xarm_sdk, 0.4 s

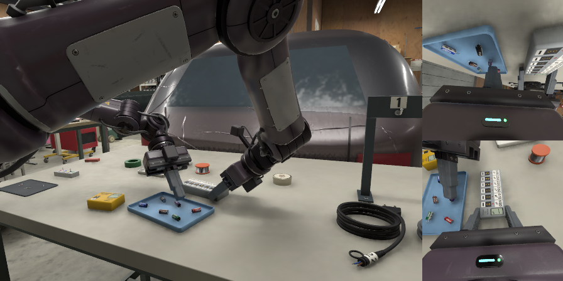R 585 -283 19, 19 72 -67, 97 -25 0, 55. L 507 -208 32, -42 -57 -71, 80 -60 0, 0. Camera -19 -510 275, 91 37 -19, 37 -93 -3
right.set_servo_cartesian([585.2, -282.7, 19.4, 179.6, -48.1, 75.5])
right.set_gripper_position(423)
left.set_servo_cartesian([507.2, -207.8, 32.1, -179.7, 45.0, 53.4])
left.set_gripper_position(0)

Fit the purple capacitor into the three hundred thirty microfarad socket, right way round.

right.set_servo_cartesian([585.1, -282.8, 18.2, 179.9, -48.1, 75.3])
right.set_gripper_position(345)
left.set_servo_cartesian([503.6, -204.6, 27.7, -179.8, 45.0, 53.5])
